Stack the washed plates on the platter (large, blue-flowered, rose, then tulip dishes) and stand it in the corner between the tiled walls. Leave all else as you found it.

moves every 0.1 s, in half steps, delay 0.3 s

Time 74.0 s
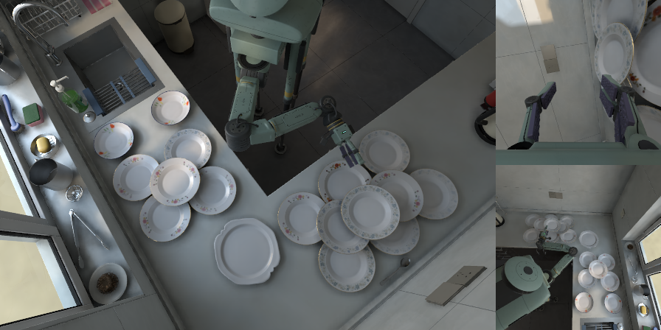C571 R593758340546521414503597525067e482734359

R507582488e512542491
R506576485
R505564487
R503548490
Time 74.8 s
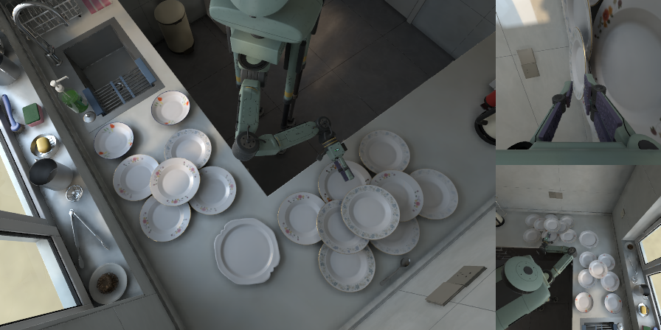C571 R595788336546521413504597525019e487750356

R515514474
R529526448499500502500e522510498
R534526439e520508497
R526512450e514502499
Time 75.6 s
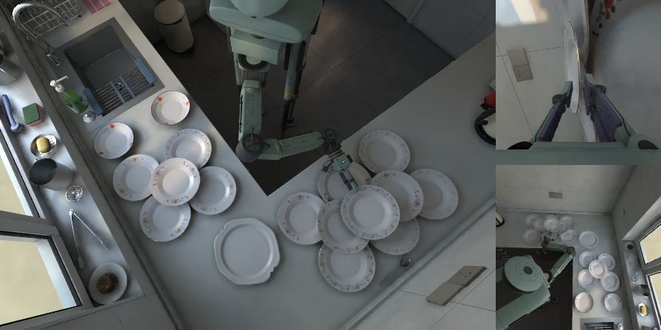C571 R602793324545521413503597525019e491752355

R500498500
R498494499
R491478488
R478458474500500500500
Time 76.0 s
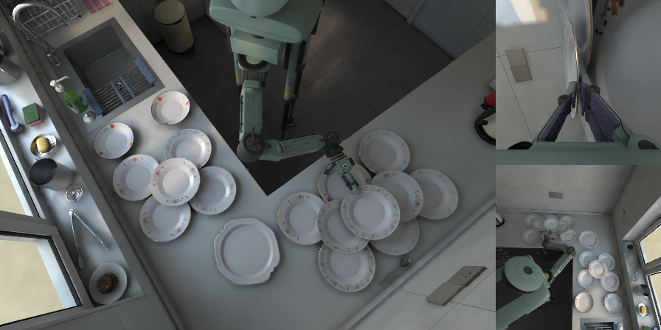C571 R603793321545521413503597525004e491752355

R459448450500502500500e449458508
R444452432497502501500e440460512
R432460416496504503500e434466516
R430472417500506504500e445470517
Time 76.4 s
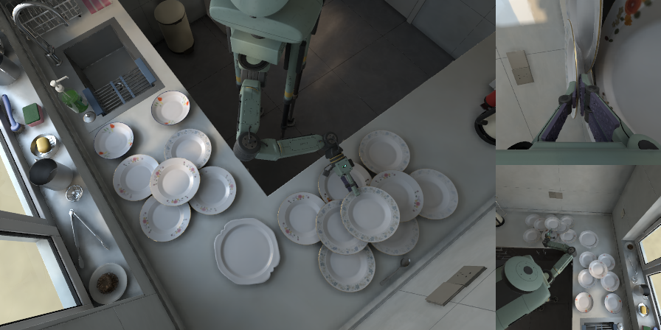C571 R599787316545524414502596527004e485747356

R427480413502506505500e451472518
R430482413501506503500e456478517
R428486412502508505500e463478516
R428488412503508506500e472482514
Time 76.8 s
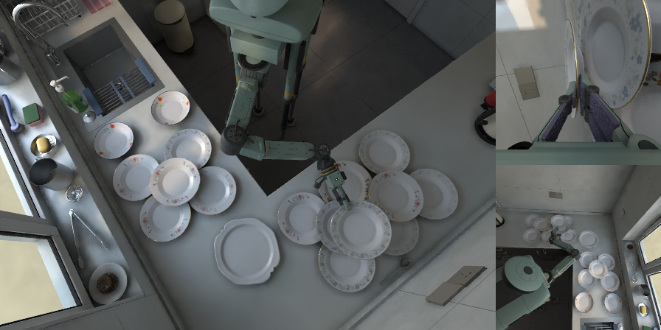C571 R585781298542527413498596529004e472739360

R430490413502506505500e480484512
R429494410502508505500
R431500411502508508500
R431502411502508508500
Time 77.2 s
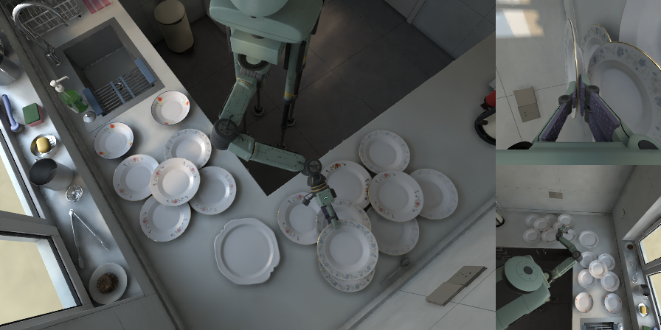C571 R572779282538532413496594533004e467735363

R429504410502506505500e504492500
R429506410502506505500e514494496
R431510414501506507500
R434518413501506507500
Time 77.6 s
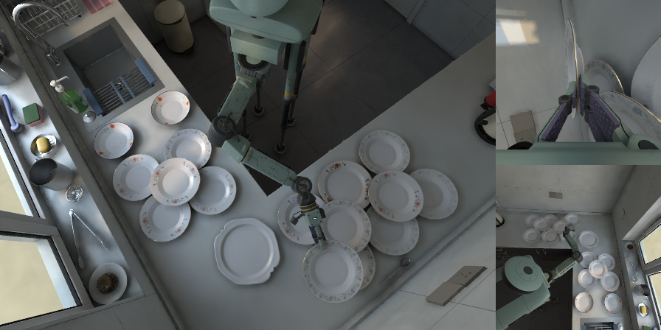C571 R555780260531538413492592538004e466731364

R434524413500506504500
R442532419501506503500
R455540436
R472542452
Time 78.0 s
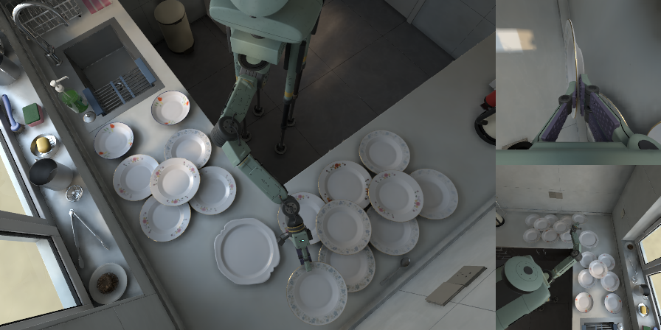C571 R541783241527542413489591540004e471732362

R488530477
R496512491497500501500
R503498499497500501500
hold
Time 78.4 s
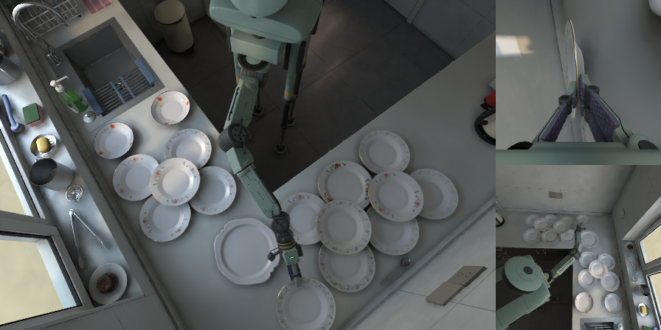C571 R535790230525543413489590541004e476737359

R502500501
R502512501
R500522500e503514495
R499524497e505514496
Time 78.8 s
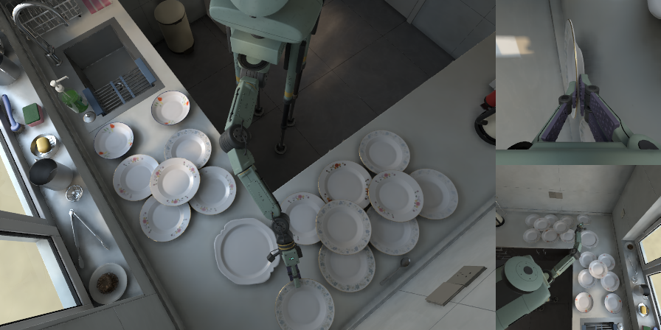C571 R535791230525543413488590541004e477739359

R501518498e500518496
R502510501e495518497
R500506500500500500514e494516499
R500502500500500500513e496510500
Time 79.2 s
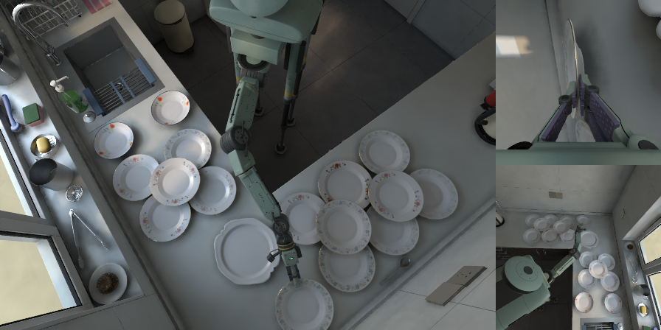C571 R535796230525543413488590541004e478741358

hold
hold
R500506500
R497528505
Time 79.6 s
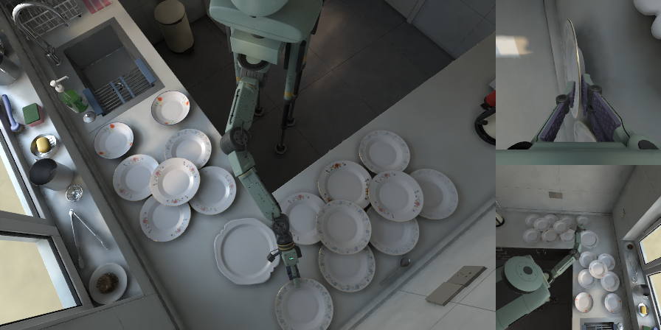C571 R535797230524543413488590541019e477743358

R494550515
R488532537
R485492560
R480462573
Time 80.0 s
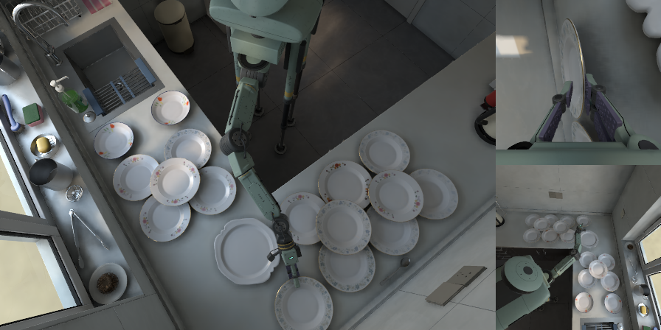C571 R534801231524543413488590541019e476744358

R481456579500498500500
R490454584500490500500
R502454591501482498500e436446545
R514462590499472497500e440454546
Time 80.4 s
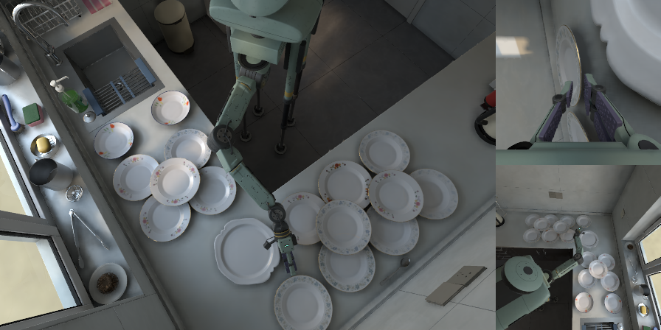C571 R531798244524542413488591541019e463745362

R526474581499464497500
R528486573499460497500
R527490570497458496500
R524494571497458496500
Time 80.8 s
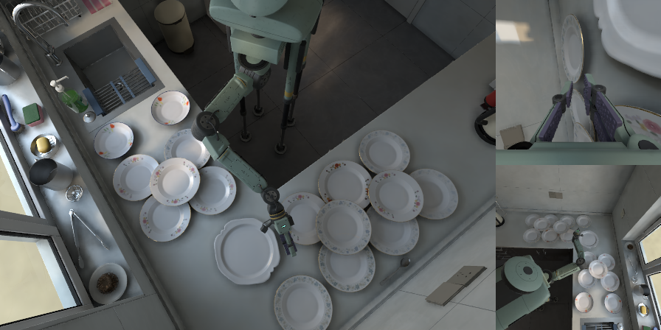C571 R532790262537541417484591538019e449736371

R523498573497460496500
R523500577497460496500
R524502584497458496500
R522502588499458497500
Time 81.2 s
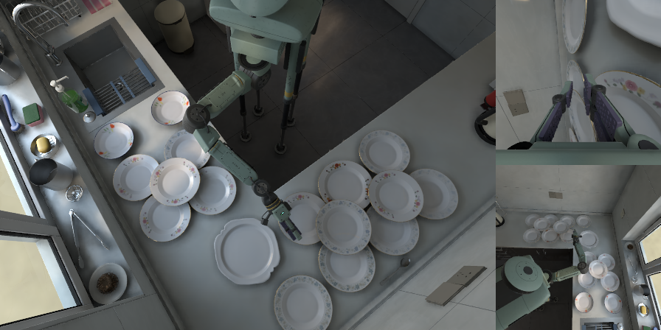C571 R537788277560539430476592530019e440733378

R523506598499458497500
R522508604497460496500
R523510611497460496500
R523514614497462496500
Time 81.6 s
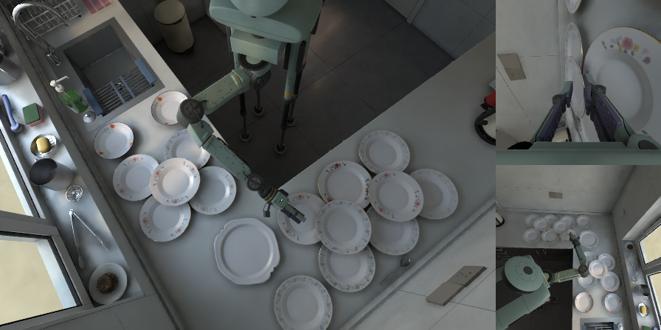C571 R541787294578536449470593521019e434733384

R526518613498466499500
R532526612498472499500
R537530598499476497500
R537536573501484498500
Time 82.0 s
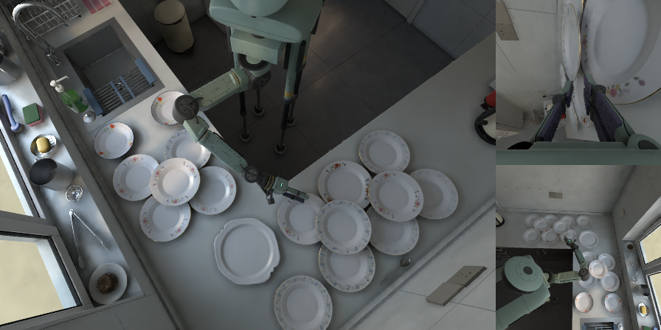C571 R547790320590533474468594509019e427735391

R532536541500490500500
R522526519
hold
hold
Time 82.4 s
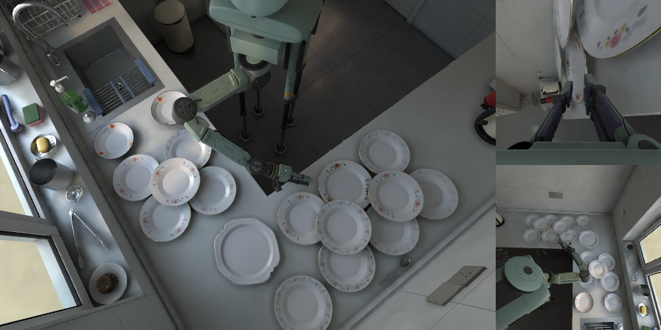C571 R553796335593532484468595505019e426740391

hold
R524516495
R545532489
R557532488
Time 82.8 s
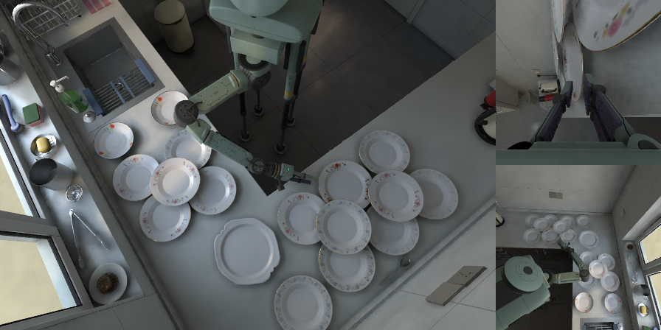C571 R555799337593532485468595504019e427743389

R552520490
R539510492
R528502495
R515482497
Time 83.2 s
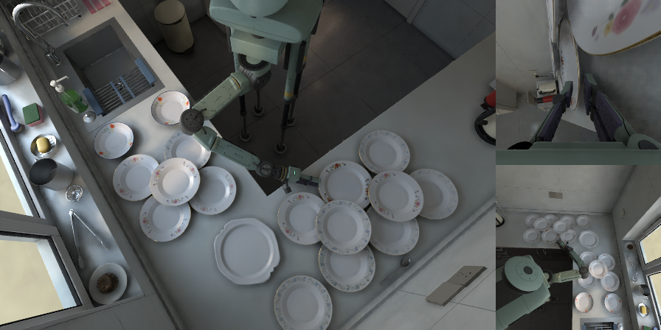C571 R565804335594532485468595504019e433749381

R508466498500500500481
R503472499
R502486501
hold
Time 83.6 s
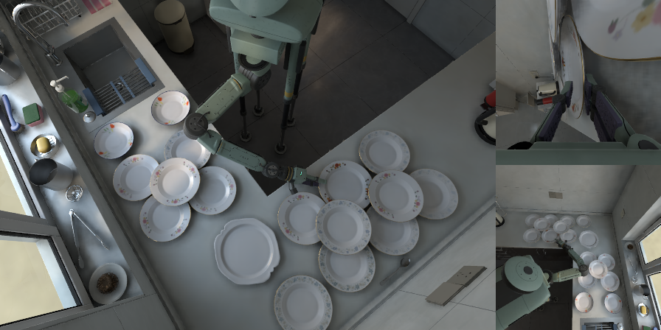C571 R569801334593533485468595504019e436747379

hold
hold
R498498503
R492496514
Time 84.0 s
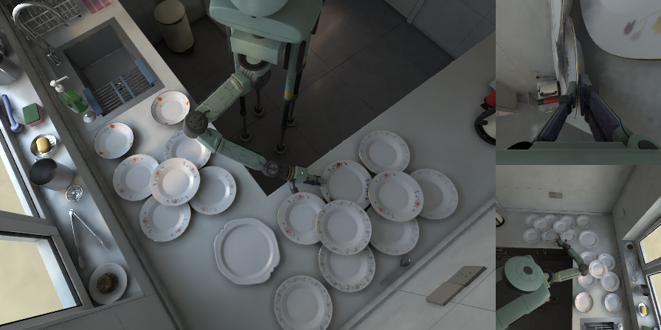C571 R569800334593533485468594505004e436746379

R485496526
R480496537
R477496542499500497500
R474494550
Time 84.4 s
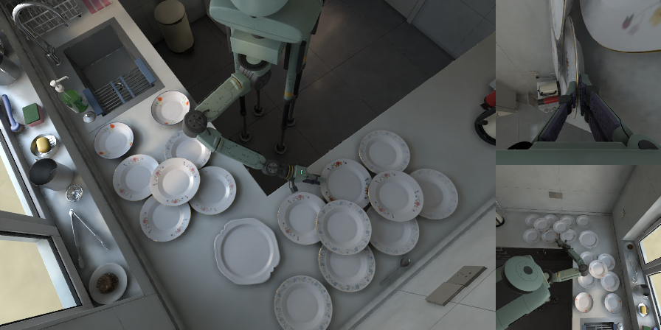C571 R568800336593533485467594505004e436745379

R472492553
R471490557
R471482552
R471458532498502495500
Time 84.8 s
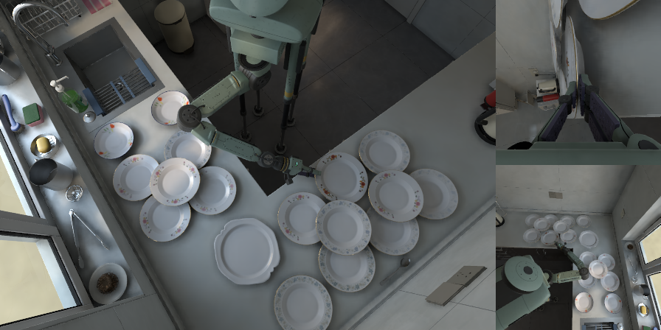C571 R562799346593534485466594505004e428744387

R472432505498508495500
R462420474500518496500
R448424453500526496500
R442438440498532495500
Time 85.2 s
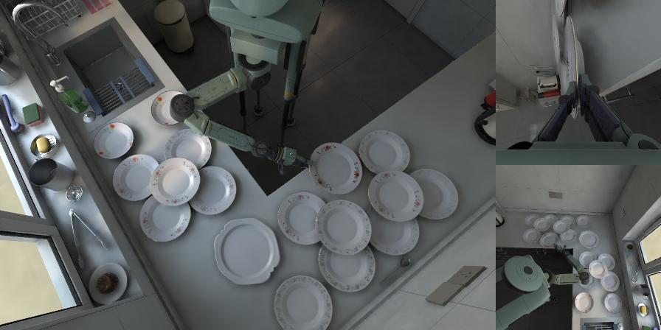C571 R557793353593534483467594505004e423740395

R442450436498536495500
R448464437497536496500
R454472442497536496500
R457478446497538496500e482534515
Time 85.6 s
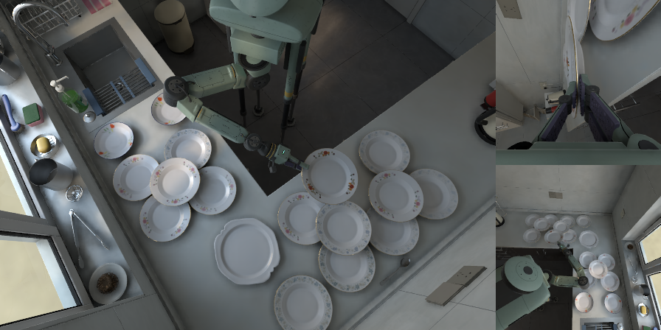C571 R545778341586534461469594513004e419728409

R459484450498538495500e485540506
R465488453497534496500e489542496
R468486455497534496500e492540489
R468490459497536496500e499538481
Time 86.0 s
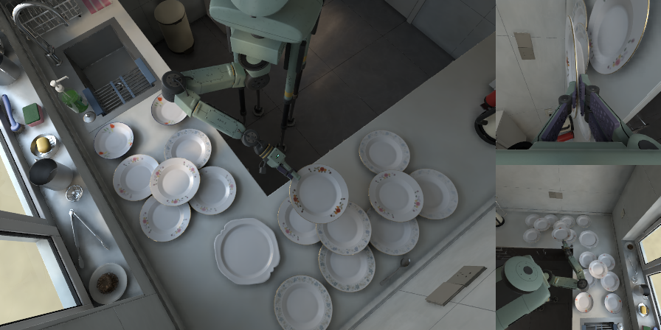C571 R536774330571534439474594522004e417729412

R470492460496536495500e503536474
R471494461497536498500e508534465
R471494461497534498500e511526465
R470496463497536498500e516524459
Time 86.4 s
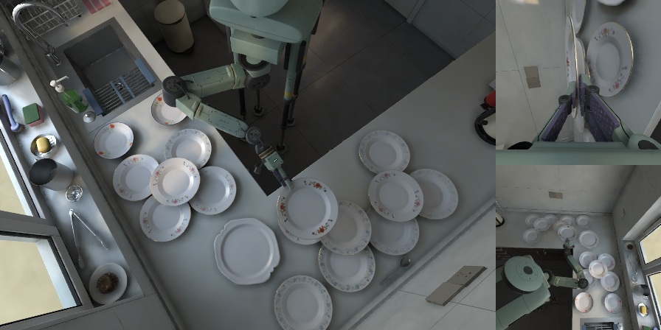C571 R529772321554534423480594527004e417732409

R470498463495536497500e520522456
R470498463497536498500e526516453
R470500463497536498500e529514452
R468502464497536498500e530510455
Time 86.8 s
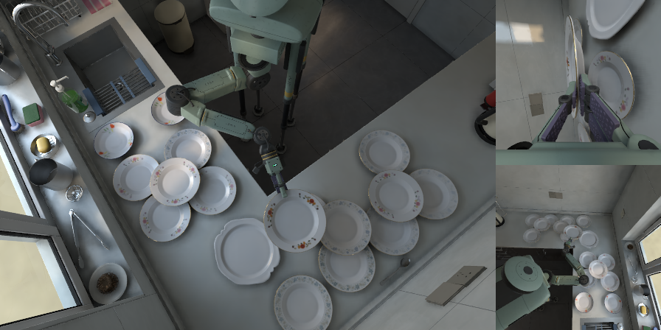C571 R522772312527534410490594532004e422736398

R464506462496536500500
R462510461496536500500
R460514461496536500500
R454520456496536500500
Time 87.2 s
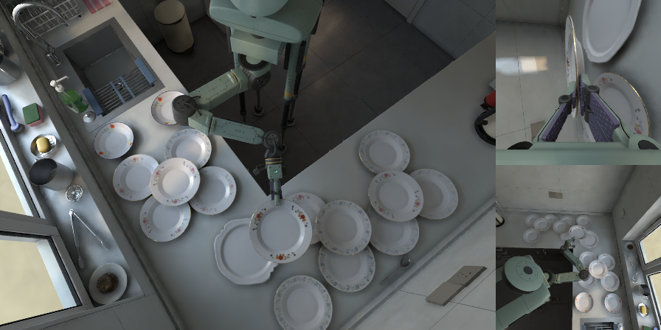C571 R516773305505534406498594534004e427737390

R454522456495534502500
R470514472495520502500e521510479
hold
R499496502496500500500
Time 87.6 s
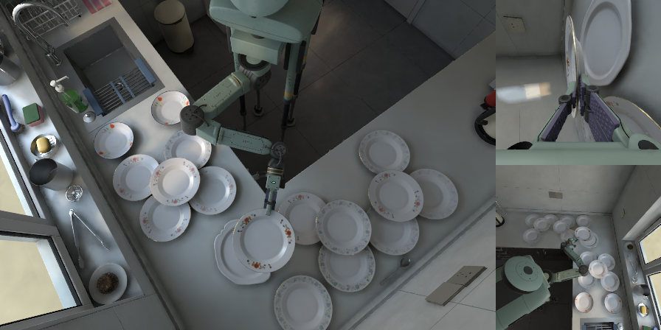C571 R507777296479534408508594533004e435741381

hold
hold
R502496501494500503500
hold
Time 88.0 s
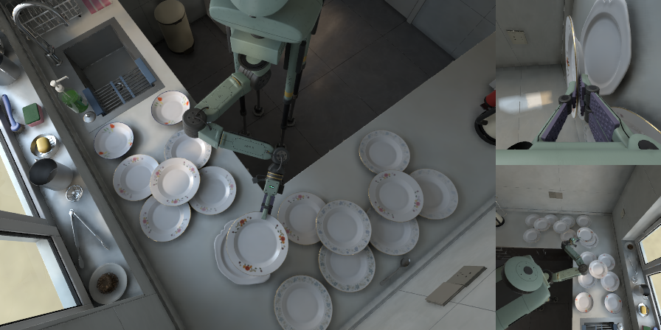C571 R505779294473534410510594532004e437742379

R488512489495506502500
R462538465496518500500
R453560458497522501500e515536481
R466564470496516503500e517534482
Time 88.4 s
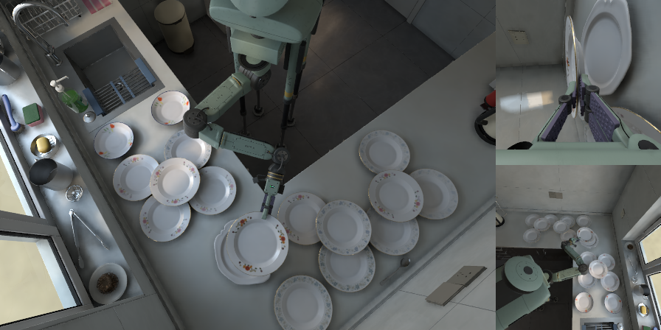C571 R504779293472533410510595531004e438743378

R486546488e510524490
R495522497
hold
hold
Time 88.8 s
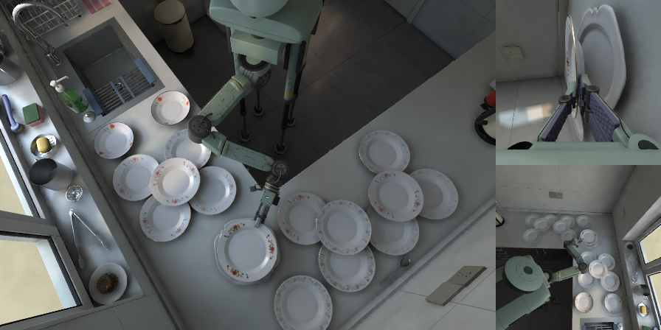C571 R497791286461532414513595529004e440748375

hold
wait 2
R500494500
hold
hold
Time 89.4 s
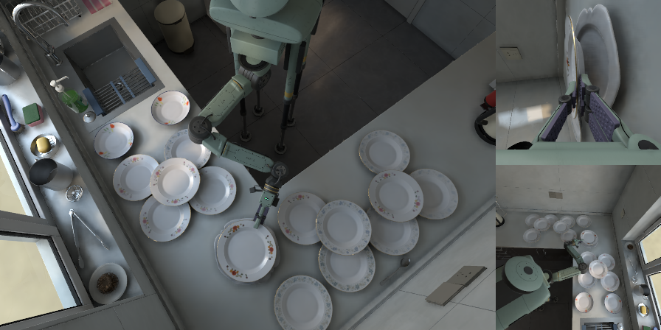C571 R497793286462532414513595530004e440750375

hold
R501510503
R503522504497500501500
R503524504
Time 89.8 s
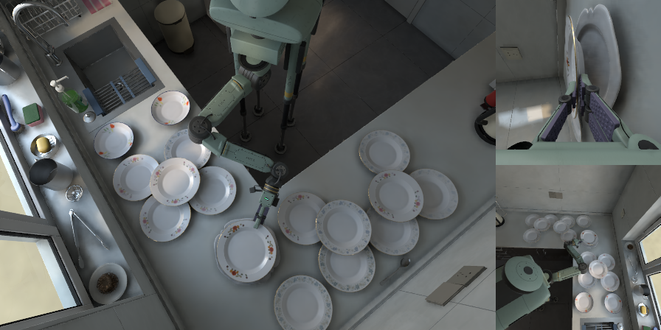C571 R497792286462532414513595530004e440750375

R500514500
R500506500
R500504500500500500514
R500502500500500500511
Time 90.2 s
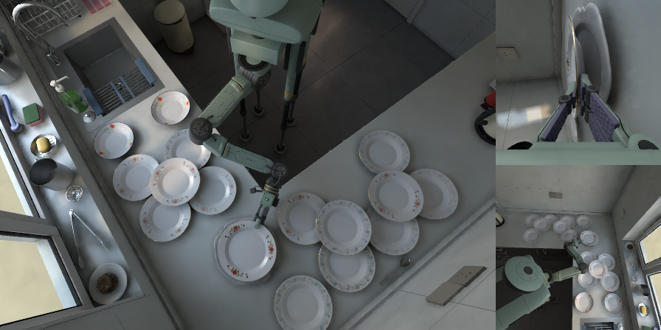C571 R497796286462533414514594530004e441752374

hold
hold
R500498500500500500505
R499494497515500494500
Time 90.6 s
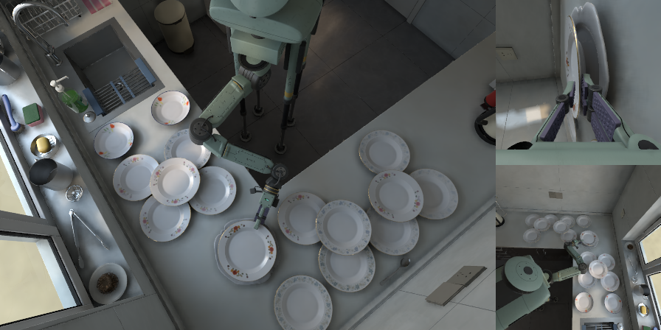C571 R497797286462534414514594531015e441753374

R497492494528500486500
R496494495535500483500e491482509
R497498496538500482500
R499500497537500484500
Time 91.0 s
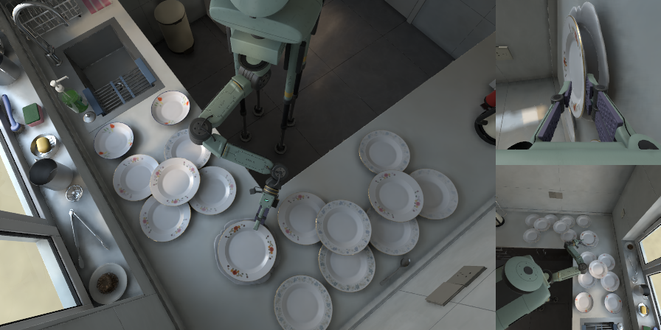C571 R497797285463543418517590540023e440752375

R502500501534500485500
R506500510522500489500
R510498519
R510498526e499494502
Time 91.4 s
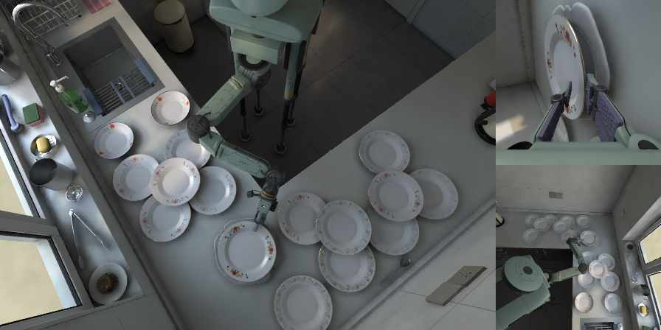C571 R496797285469565430526576559023e439750376

R513496530e499492502
R519496545e498492503
R531494556500500500496e499492502
R552482559497496501500e511488492
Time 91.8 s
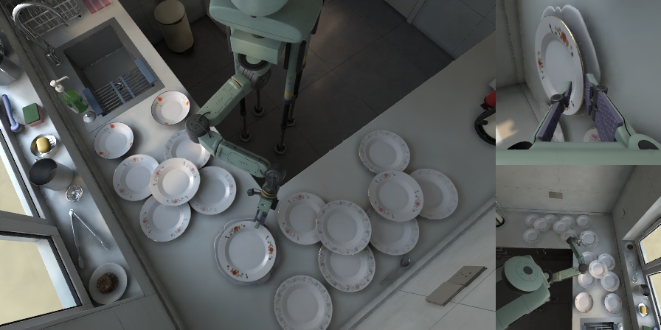C571 R499796290471570435529571564023e439749376

R575468551493492501500e524484481
R595468535487486502500e540486470
R608476519483480502500e553488463
R611484511480476503500
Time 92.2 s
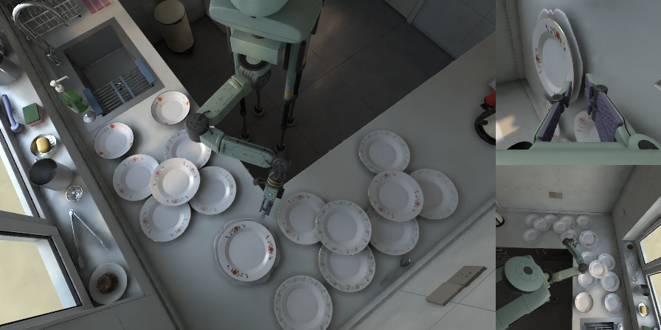C571 R506794300472569433527572564023e439747376

R614486513477472503500
R608488519476472502500
R602492527474472501500e549496474
R600496538473470503500
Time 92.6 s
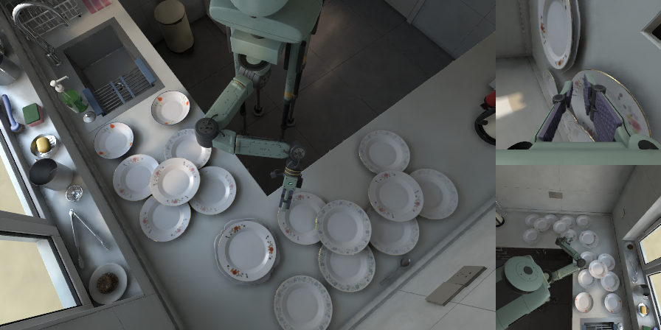C571 R529789305482559422517580557019e449745369

R599498548475470504500
R595500555476472502500
R596502558478474502500e568502476
R594508553481478501500e577506477
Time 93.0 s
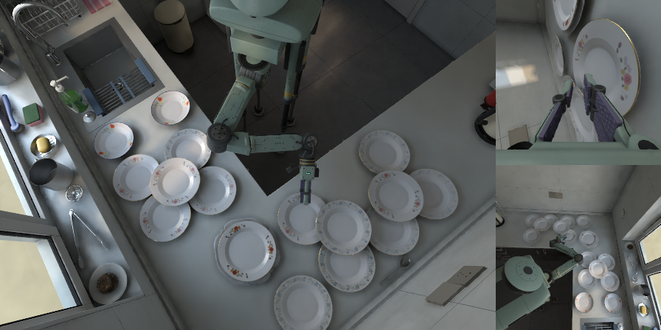C571 R553787313500541409503591541019e464745362

R594514546485480503500e587512480
R577522522490488501500e569518483
R550524496496494500500e546518491
R526516490
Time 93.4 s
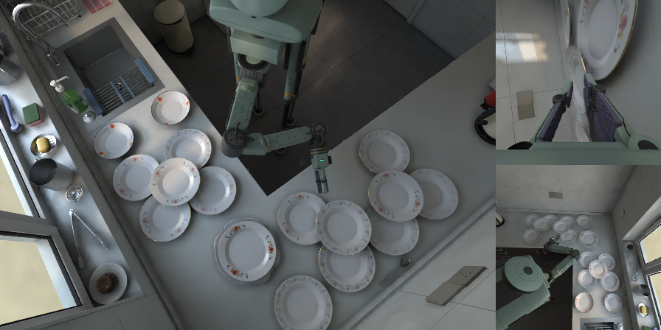C571 R570788323514529405497596529019e475745358

hold
hold
hold
hold
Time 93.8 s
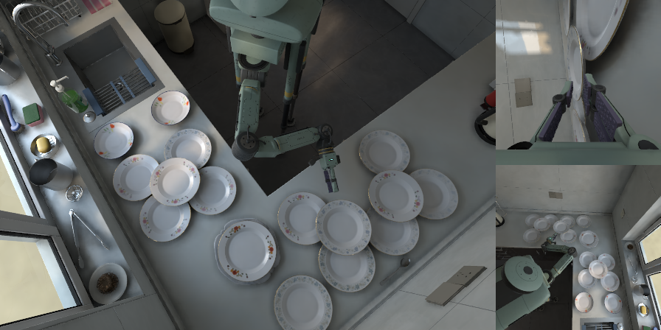C571 R580792324518526405495597526019e486749356

hold
R500502500
hold
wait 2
R501516469497500501500
